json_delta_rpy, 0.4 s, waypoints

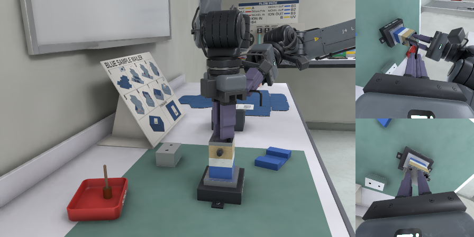R 474 -109 134, 0 0 -100, 76 66 0, 20. L 358 -80 205, 81 -31 -50, 46 -18 87, 4. Camera 1101 20 340, -90 -33 -27, -34 94 -4

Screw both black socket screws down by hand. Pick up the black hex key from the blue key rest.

{"right": {"position": {"x": 5.8, "y": 7.1, "z": 0.7}, "rotation": {"roll": -0.2, "pitch": 0.1, "yaw": -0.1}, "grip": 0.22}, "left": {"position": {"x": 0.4, "y": -3.2, "z": 0.2}, "rotation": {"roll": -0.2, "pitch": 0.0, "yaw": 0.0}, "grip": 0.00}}
